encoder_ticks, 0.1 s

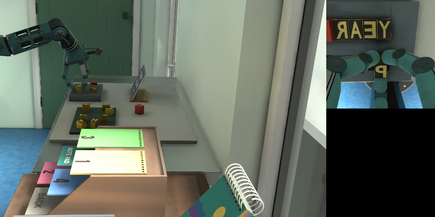R joints -39 0 108 25 -70 131, 359 265 64, 18 5 -98, -11 -99 -8, 19, tips 0 -10 152, 9 5 153, -28 16 152. Torso joints 845. Camera 1122 -1120 517, -28 90 -33, 95 31 5
1608,2043,3280,2332,1255,3542,19,0,-10,152,9,5,153,-28,16,152,845

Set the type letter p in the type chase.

1608,2042,3281,2332,1248,3546,5,0,-6,150,4,3,150,-13,7,146,845
